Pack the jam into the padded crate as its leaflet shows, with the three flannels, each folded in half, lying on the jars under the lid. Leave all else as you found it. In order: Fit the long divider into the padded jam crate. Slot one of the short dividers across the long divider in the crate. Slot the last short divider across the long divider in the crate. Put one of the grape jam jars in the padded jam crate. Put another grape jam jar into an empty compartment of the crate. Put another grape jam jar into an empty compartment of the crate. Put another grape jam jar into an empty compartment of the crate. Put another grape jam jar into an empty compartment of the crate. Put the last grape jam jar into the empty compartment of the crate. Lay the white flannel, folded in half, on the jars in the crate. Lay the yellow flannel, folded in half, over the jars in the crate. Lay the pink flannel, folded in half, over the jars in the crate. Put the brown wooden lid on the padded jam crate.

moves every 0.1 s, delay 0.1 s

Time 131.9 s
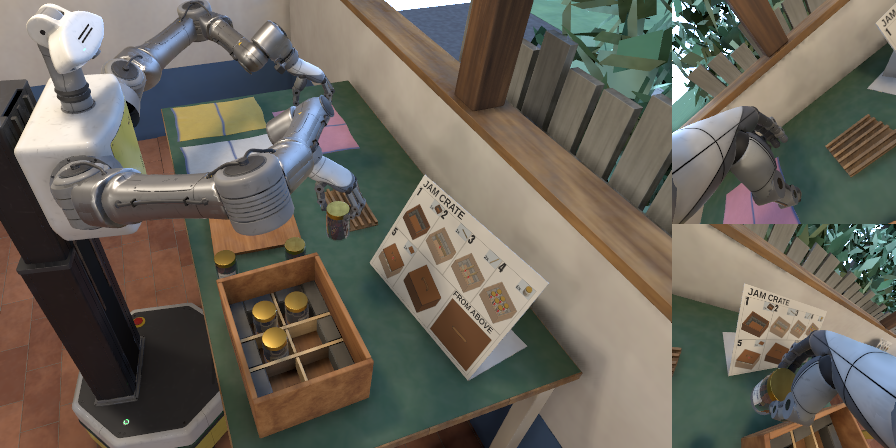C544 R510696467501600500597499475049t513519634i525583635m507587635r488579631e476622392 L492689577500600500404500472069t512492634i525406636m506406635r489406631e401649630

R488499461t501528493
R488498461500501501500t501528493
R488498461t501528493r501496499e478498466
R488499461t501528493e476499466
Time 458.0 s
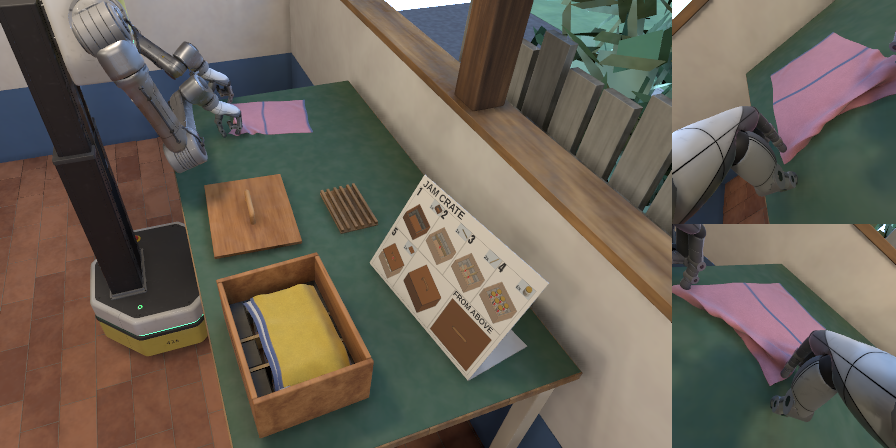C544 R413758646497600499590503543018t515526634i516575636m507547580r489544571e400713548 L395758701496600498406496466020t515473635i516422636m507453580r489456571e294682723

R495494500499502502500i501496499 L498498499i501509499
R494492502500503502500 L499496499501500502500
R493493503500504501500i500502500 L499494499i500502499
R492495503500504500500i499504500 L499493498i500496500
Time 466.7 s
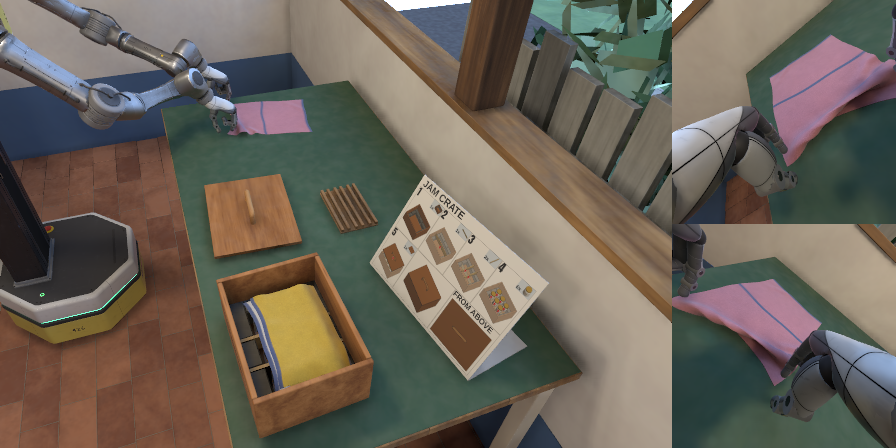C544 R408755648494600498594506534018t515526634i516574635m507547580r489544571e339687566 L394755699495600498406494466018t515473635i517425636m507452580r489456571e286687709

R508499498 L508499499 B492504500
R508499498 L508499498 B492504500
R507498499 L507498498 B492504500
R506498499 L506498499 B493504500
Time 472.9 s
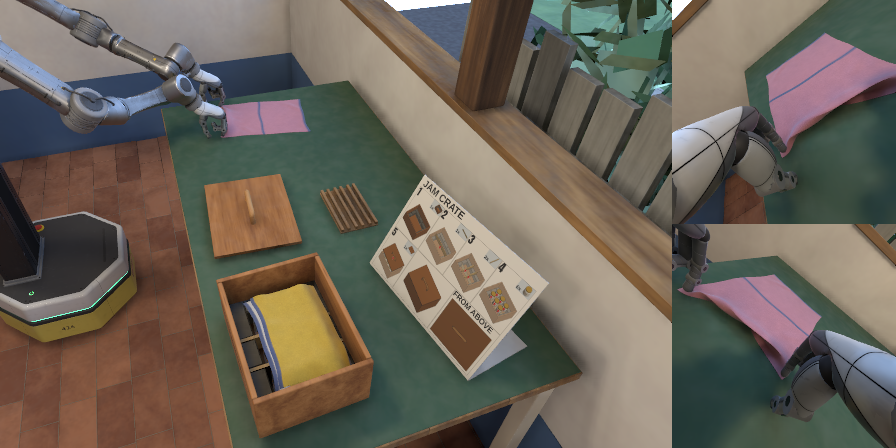C544 R398758643496600499594505534019t515526634i516576636m507547580r489544571e327689563 L387758697495600498406495466020t515474635i516423635m507453580r489456571e280687704

R492501494 L486501495
R492500494 L486501495i500504500
R491501494 L486501495
R491501494 L486501495
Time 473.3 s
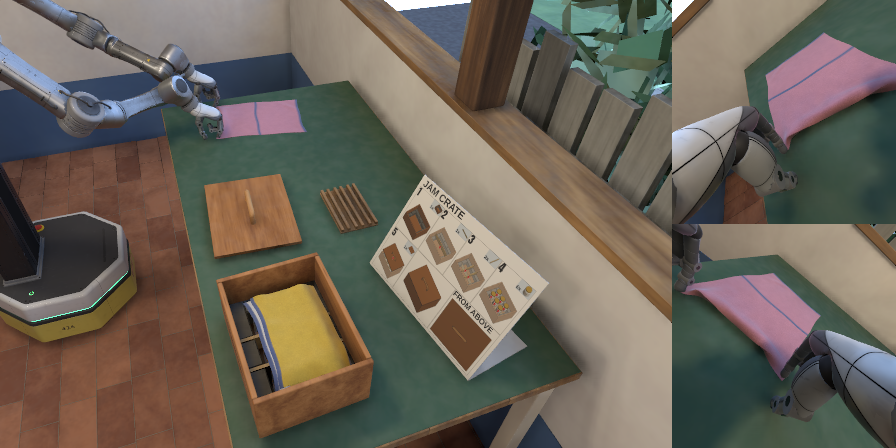C544 R395758640496600498594505534018t515526634i516574635m507547580r489544571e326690559 L382758695495600498406495466018t515474635i516425635m507453580r489456571e275690706

R492501495 L485501495
R492501495 L485502495
R491501495 L486501495
R491501495 L486501495500500501500
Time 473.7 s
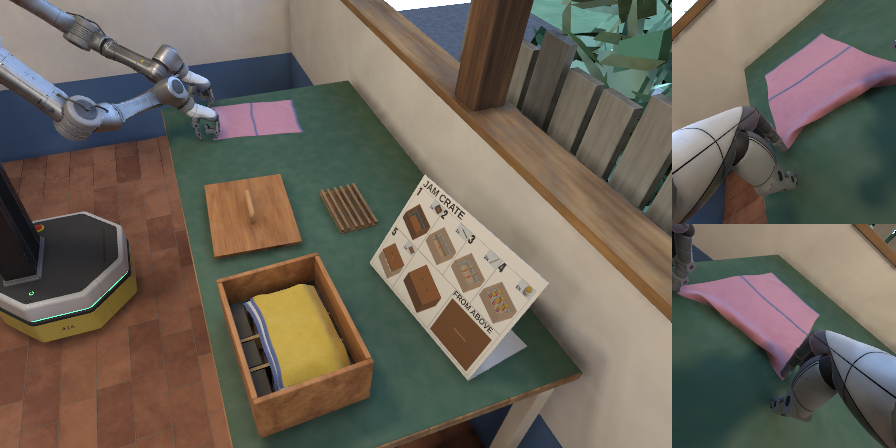C544 R393758639496600498594505534019t515526634i516575635m507547580r489544571e324691556 L377758693495600498406495466019t515474635i516424636m507453580r489456571e270693708

R491501496 L486501495
R491501496 L486501496
R491501496 L486501496
R491501496 L486501495
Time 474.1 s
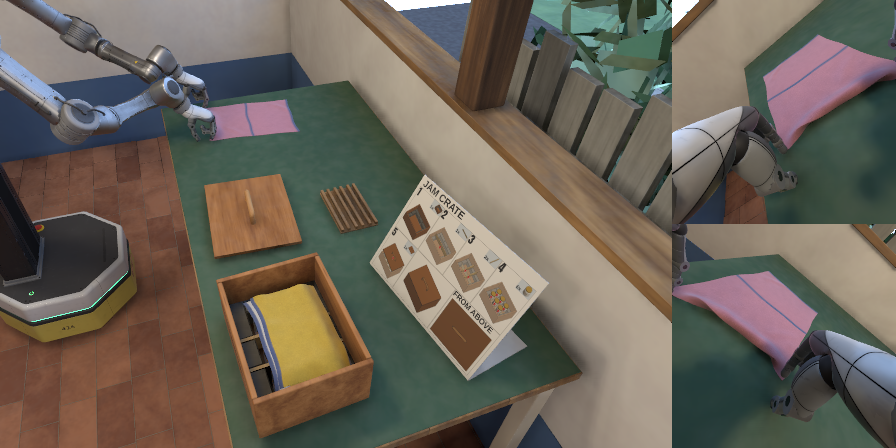C544 R389758637496600498594505534019t515526634i516575635m507547580r489544571e323693554 L372758691495600498406495466018t515474635i516425635m507453580r489456571e266695710

R491501496 L487501495
R493501496 L489501496
L492501498
L496501499
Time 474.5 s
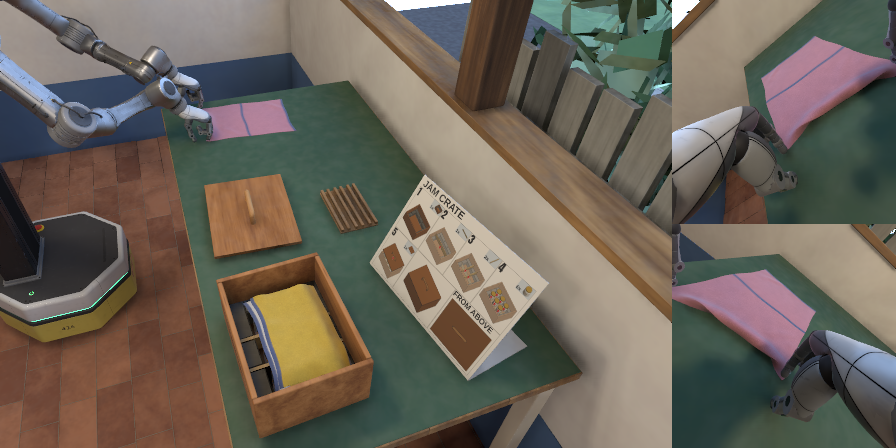C544 R387758636496600498594505534019t515526634i516575635m507547580r489544571e321694551 L367758690495600498406495466018t515474635i516425635m507453580r489456571e262697711

R498501499
Li501503500
R498500499 L498500500
R500495499499500501500 L499494501
R502489499499500502500 L501489502i501502499
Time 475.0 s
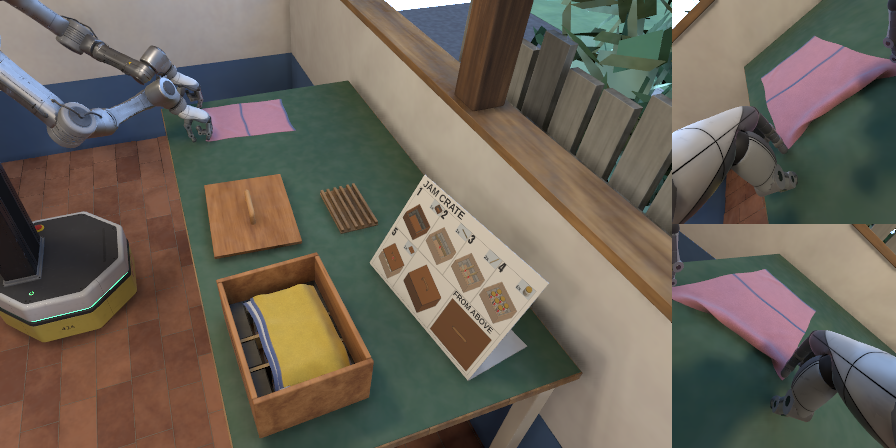C544 R386758636495600498594505534019t515526634i516575635m507547580r489544571e321694551 L367758690495600498406494466018t515474635i517426636m507453580r489456571e262697711

R508488501i500499499 L507488503500501501500i500499500
R512491504i500502500 L513493504i499497500
R515495506 L516496504
R516498506 L517497505
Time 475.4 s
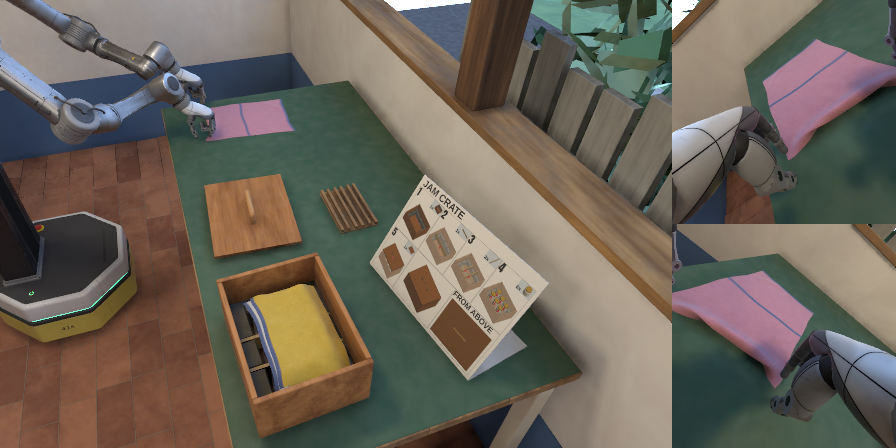C544 R391754637494600498594507534018t515526634i516573635m507547580r489544571e324692553 L371754691494600498406493467018t515473635i517426635m507452580r489456571e265695711

R516498506 L516498505
R515497506 L517498504
R515498506 L517498504
R515499506 L516499505
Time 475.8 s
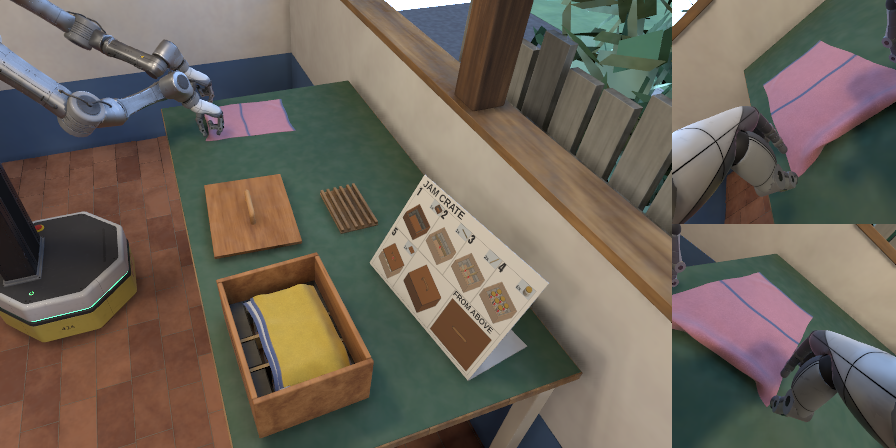C544 R398754640493600497594507534018t515526634i516574635m507547580r489544571e327689558 L379754693493600498406493467018t515473635i516425635m507452580r489456571e271692709

R512504505 L513504504
R508507504 L509508502
R504508502 L505508501
R502506501 L502506500
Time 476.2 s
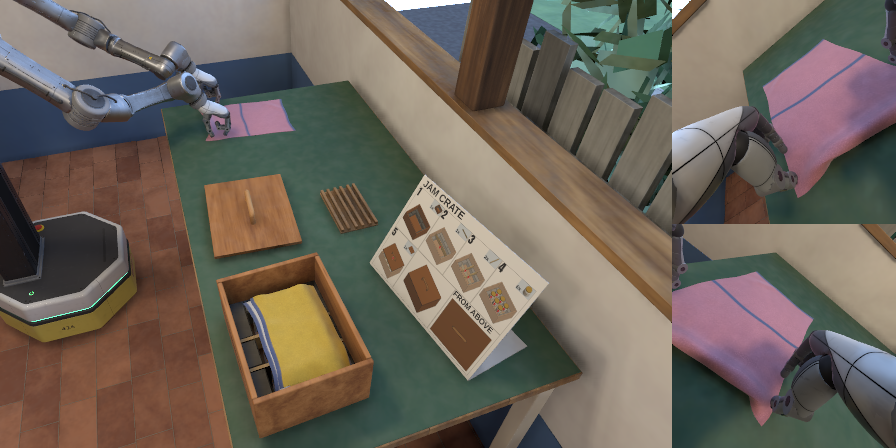C544 R403757641493600497594507534018t515526634i516574635m507547580r489544571e329687564 L384757695493600498406493467018t515473635i516425635m507452580r489456571e277689705

R500503500 L500503500
hold
hold
hold
hold
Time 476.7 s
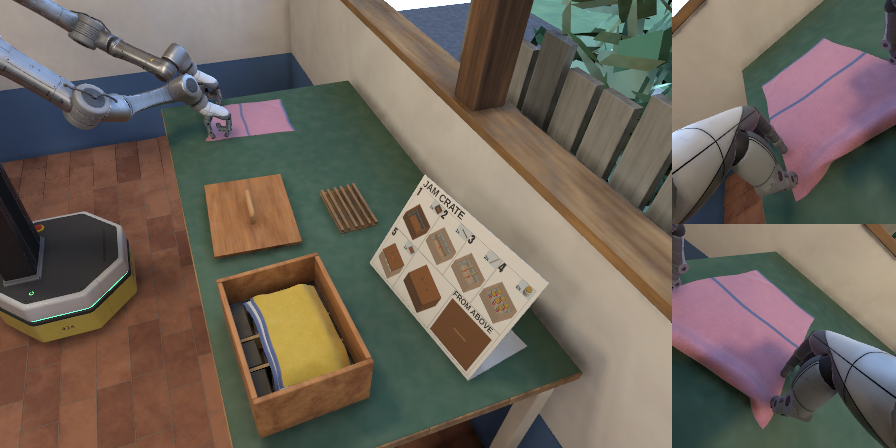C544 R403758642494600497594507534018t515526634i516574635m507547580r489544571e328687565 L385758695494600498406494467018t515473635i516426635m507452580r489456571e278689704

hold
R499499500
Li500498501
hold
hold
Li499498500
R499500500
R499501500 L499501500
hold
R499501499i500501500
Ri500502501 Li500497500
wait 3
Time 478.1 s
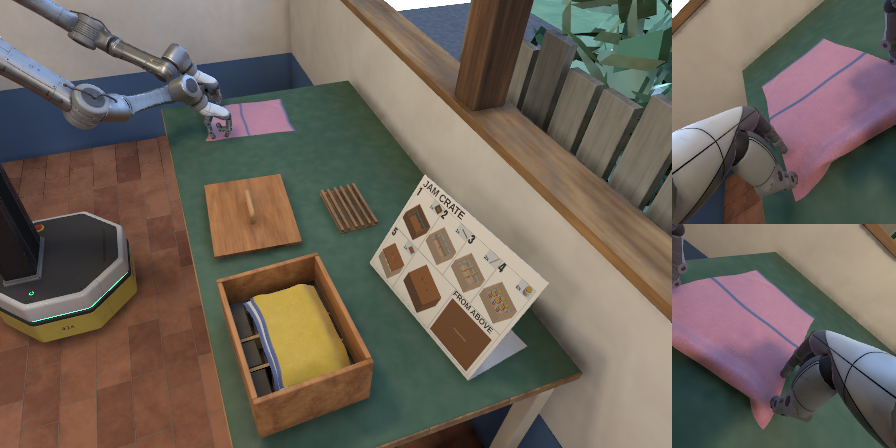C544 R403758642494600498594506534018t515526634i517574635m507547580r489544571e328687566 L385758695494600498406494467018t515473635i516425635m507452580r489456571e278689704

hold
R503502501i499503500 L503501501i499497501
R507502502 L507501503
R509501503i499505501 L509501504500499500500
R509501503i499507501 L510501504i499493501
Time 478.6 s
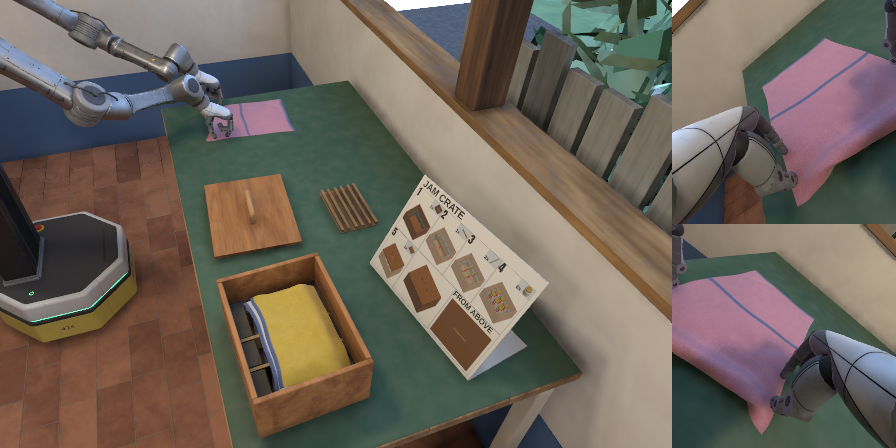C544 R405758642494600498594506534017t515526634i517571634m507547580r489544571e329687567 L386758695494600498406494467017t515473635i517429635m507453580r489456571e279688703

R509501504 L510501504
R510501504i499510502 L509501504i499490502
R510502503i499510502 L509501504i498489502
R509502503i499511502 L509501504i498488502
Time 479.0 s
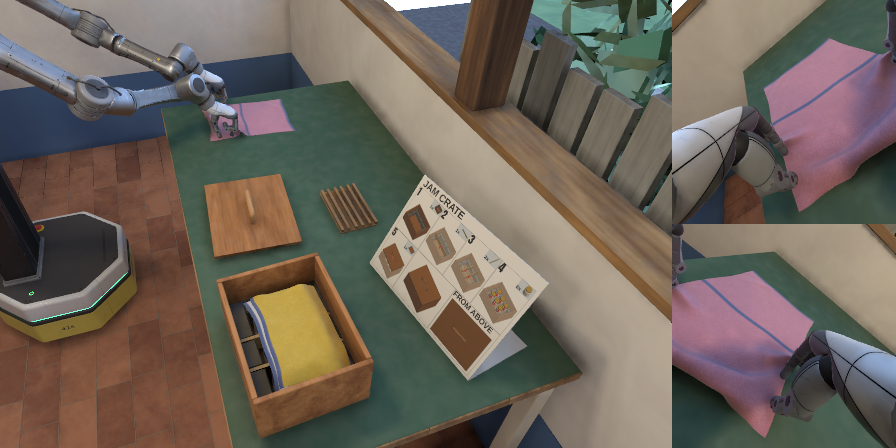C544 R409758644494600498594507534016t515526634i517570634m507547580r489544571e330684572 L391758697494600498406494466016t515473635i517430635m507453580r489456571e283686700

R509502503i498513502 L510501504i498487502
R510502503i498514502 L510501504i498486502
R510502503500501499500 L509502504
R510502503i498515502 L510501504i499486502
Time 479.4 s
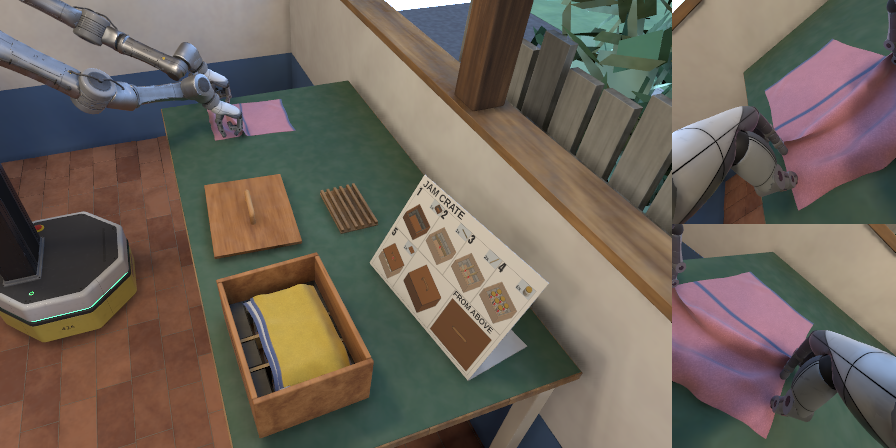C544 R413758645494600498594506534017t515526634i517571635m507547580r489544571e331682578 L394758698494600498406494466017t515473635i516428635m507453580r489456571e288682696

R509502502i498515502 L509501504500500499500
R508502502i498515502 L508501503i499485501
R504502501i498515501 L504502502i498486501
Ri498516501 Li498486501
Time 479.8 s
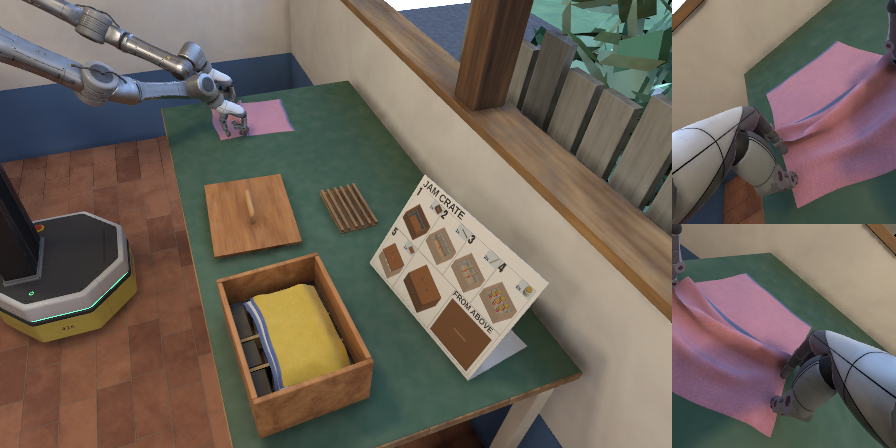C544 R417758647495600498594506533018t515526634i516573635m507547580r489544571e332679584 L398758700495600498406495466018t515473635i516426635m507452580r489456571e292679692

R500503499i498516501
hold
Li499487501
R499502499500500501500 L499501500
R497497498i498515501 L497496500500500501500
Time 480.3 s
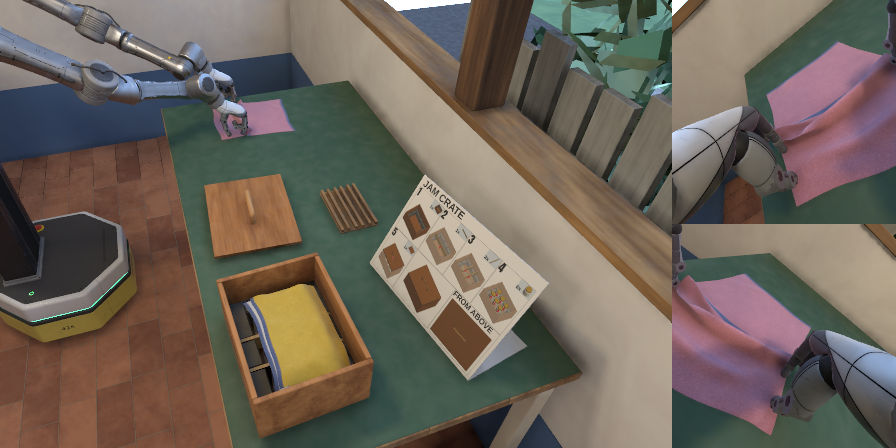C544 R417758647495600498594505533018t515526634i516575635m507547580r489544571e332678585 L399758700495600498406495466019t515473635i516424636m507452580r489456571e293678691

R494492496 L494491499500500502500
R489491494500500501500 L489490497i499495500
R483491493i501493500 L484491493i500508499
R480494492i502488499 L481494493i501511499
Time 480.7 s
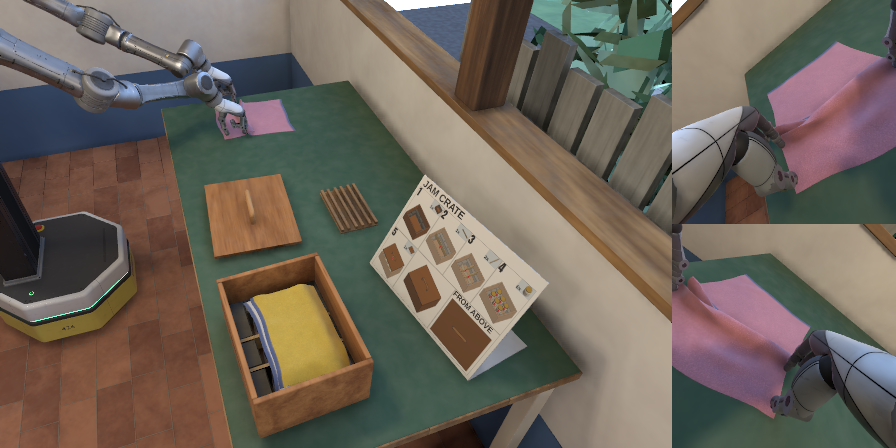C544 R415756645494600498594506533026t515526634i514589636m507547580r489544571e332681578 L396756699494600498406493466025t515474635i515413636m507452580r489456571e290681696

R481497492i502488499 L481497493499500500500i501510499
R482500492i501493499 L482500494i501506500
R483500493 L483501494i500503500
R483502494 L484502495
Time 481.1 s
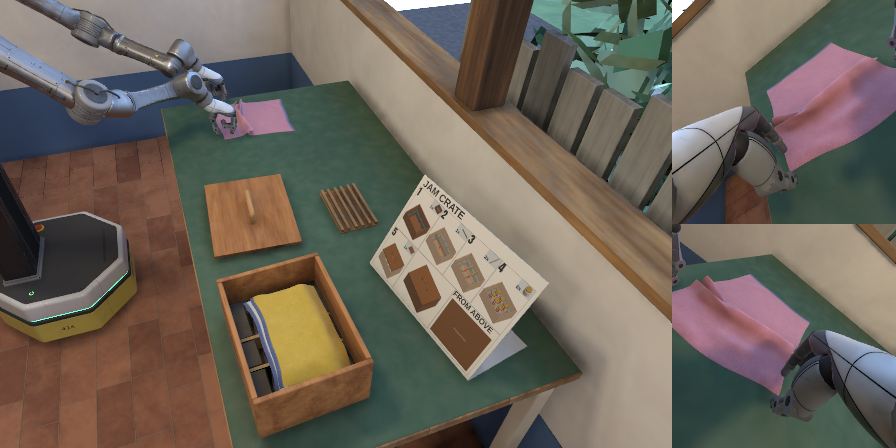C544 R407755642494600498594506533019t515526634i516576635m507547580r489544571e330685568 L389755697494600498406494466019t515474635i516424636m507453580r489456571e282686702

R485505494 L485504495
R489506496 L490506496
R493507497 L494507498
R497504499 L497504499
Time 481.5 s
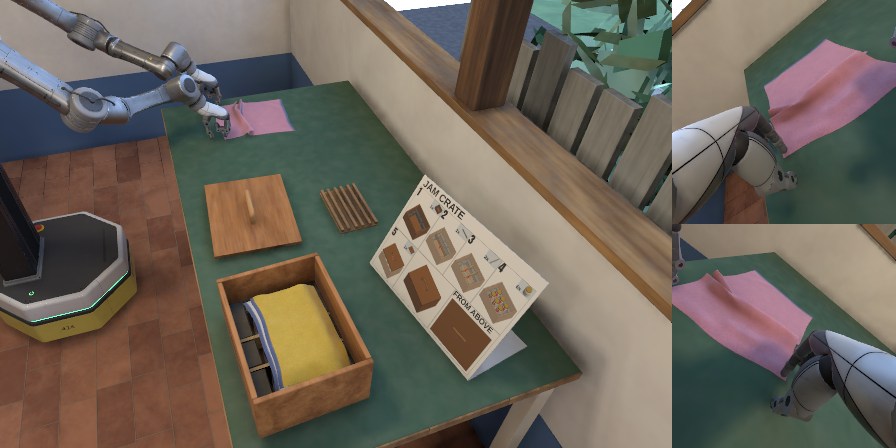C544 R402757640494600498594506533019t515526634i517576635m507547580r489544571e327689563 L384757695494600498406493466019t515473635i516425636m507453580r489456571e277690704

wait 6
Ri499499501 L499500500
R499501500 L499501500i500501499
hold
Ri500499500 Li500502500
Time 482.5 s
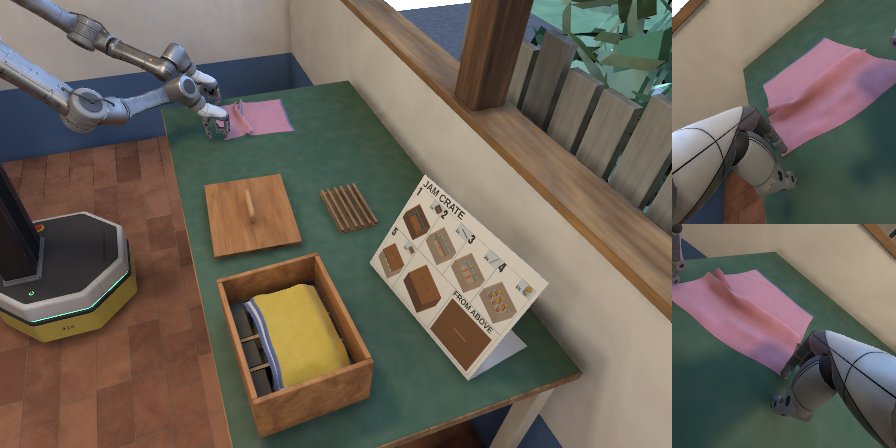C544 R402758640494600498594506534019t515526634i516575636m507547580r489544571e327689563 L384758695494600498406493466019t515473635i516424635m507453580r489456571e276691703

R499501499 L499501499i500502500
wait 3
R496501498 L496502498
R491501497i500500499 L491502497
R488501495i501499499 L487501495
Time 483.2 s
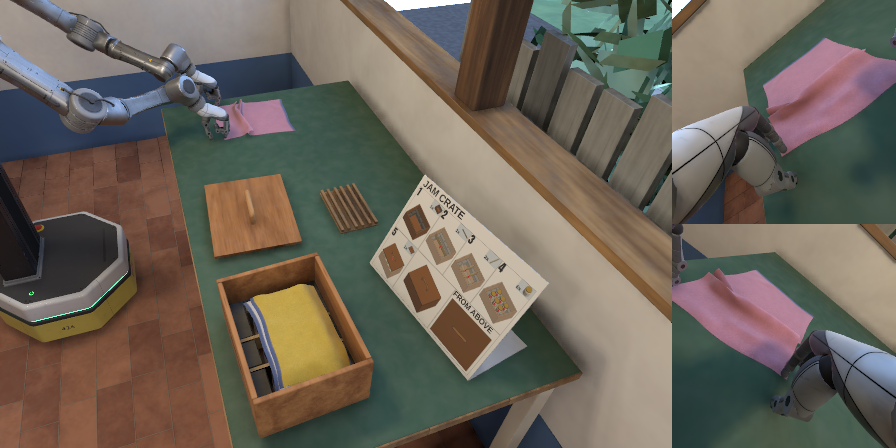C544 R401758640494600498594506534019t515526634i516576636m507547580r489544571e326689563 L383758695494600498406494466019t515473635i516423635m507453580r489456571e276691703

R486501494 L485501495i501505500
R486500494 L485501494i501507500
R487500495i500496500 L485501494
R488500495i500496500 L485501494i501508499
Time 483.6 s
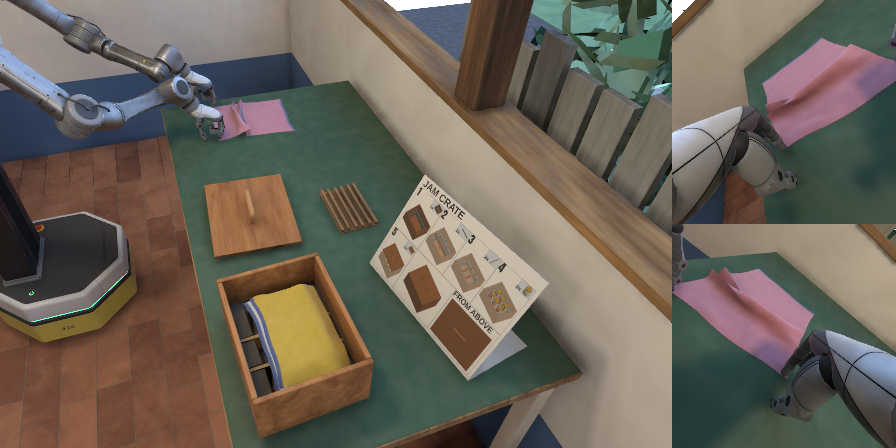C544 R396758638494600498594506534019t515526634i517577635m507547580r489544571e324692559 L378758693495600498406494466020t515473635i516421636m507453580r489456571e271694705

R487500495 L486501495i501508499
R487501495 L486501495
R487501495i500496499 L486501495i501506499
R487501495 L486500495500500500500
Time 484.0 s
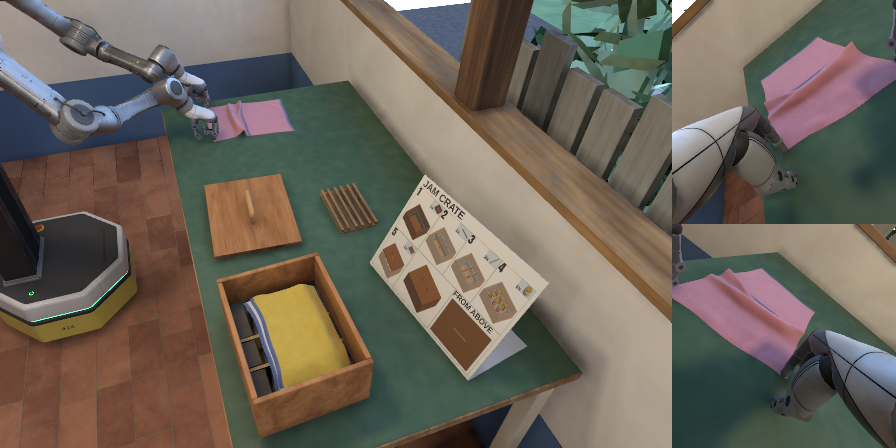C544 R391758637494600498594506534019t515526634i516576636m507547580r489544571e322694555 L373758691494600498406494466018t515473635i517426636m507453580r489456571e267696706

R487501494 L486500495i500503499
R487500495 L486500495i500500499
R487500495 L487500495i499496500
R487500495 L487500495i499495501
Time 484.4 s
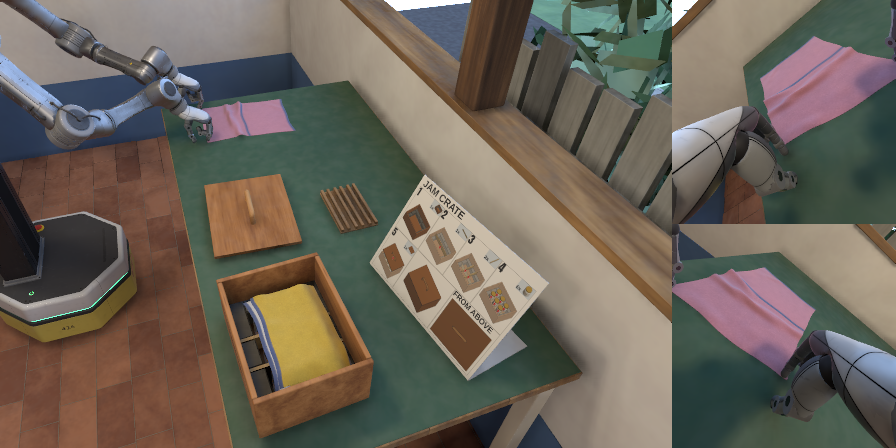C544 R386758635494600498594506534018t515526634i516574635m507547580r489544571e319696552 L367758689495600498406494466016t515473635i517429634m507452580r489456571e262699707

R487500495 L487501495
R488501495499499500500i501497500 L487502495
R488501495 L486502495
R487501495 L485502495i500505499
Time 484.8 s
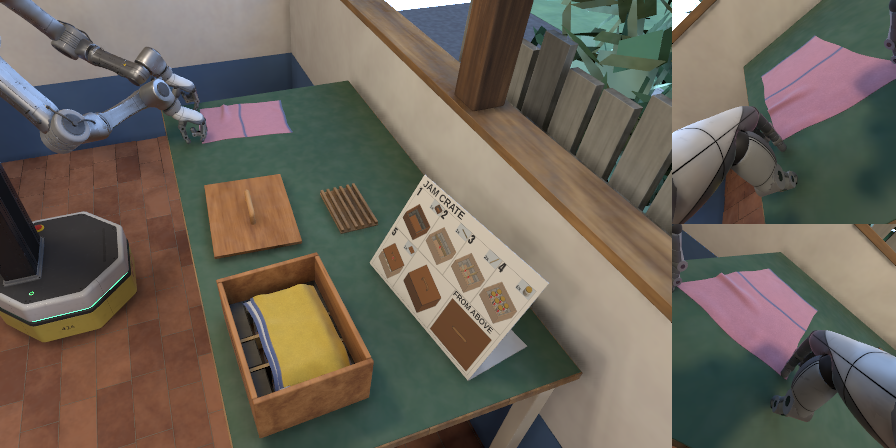C544 R382758633495600498594506534019t515526634i516576635m507547580r489544571e316698549 L363758687495600498406495466021t515473635i516420636m507452580r489456571e257701708

R486501495i500496500 L486502495500500501500i501506499
R489501495 L489501496i501507499
Li501507499
Ri500494499 L497501499
